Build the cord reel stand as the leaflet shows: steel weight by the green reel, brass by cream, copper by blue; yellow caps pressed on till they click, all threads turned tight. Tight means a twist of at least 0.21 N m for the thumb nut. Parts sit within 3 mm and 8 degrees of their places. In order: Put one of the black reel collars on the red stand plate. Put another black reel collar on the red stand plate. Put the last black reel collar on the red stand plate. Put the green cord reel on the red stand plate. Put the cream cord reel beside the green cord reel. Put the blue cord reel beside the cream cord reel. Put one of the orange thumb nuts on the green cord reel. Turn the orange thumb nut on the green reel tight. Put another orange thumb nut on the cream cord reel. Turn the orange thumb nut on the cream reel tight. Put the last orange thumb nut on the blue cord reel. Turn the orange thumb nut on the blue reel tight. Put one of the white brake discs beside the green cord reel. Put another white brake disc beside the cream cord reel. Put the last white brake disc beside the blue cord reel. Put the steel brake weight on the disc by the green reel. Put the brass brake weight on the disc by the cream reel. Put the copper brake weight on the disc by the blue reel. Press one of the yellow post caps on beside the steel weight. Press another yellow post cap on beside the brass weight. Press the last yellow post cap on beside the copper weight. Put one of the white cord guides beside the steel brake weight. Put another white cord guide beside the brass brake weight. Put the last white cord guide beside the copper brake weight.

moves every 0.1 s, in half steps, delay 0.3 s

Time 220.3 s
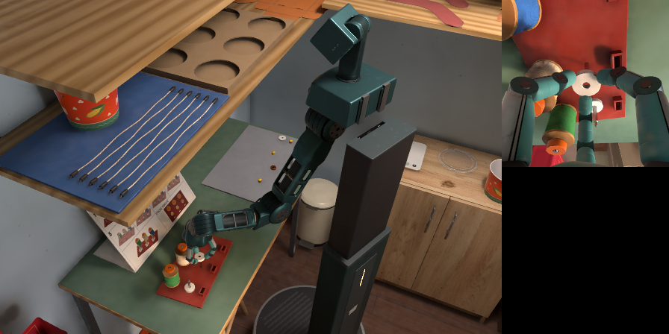C542 R454819491500600500551500414030t500478653i521512652m479512652e519775508

hold
R500516500
R500534500
R500542500
R500538500
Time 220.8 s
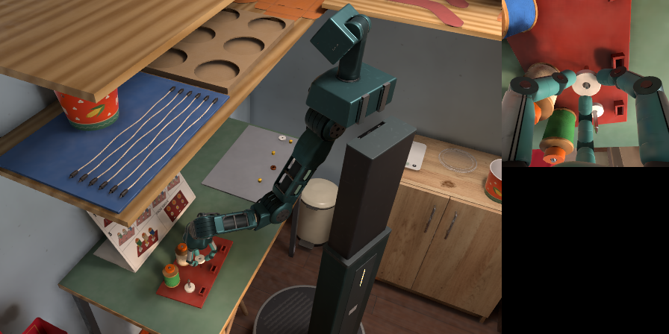C542 R454822491500600500551500414030t500478653i521512652m480512652e519776508

R500530500
R500520500
R500510500
hold
hold
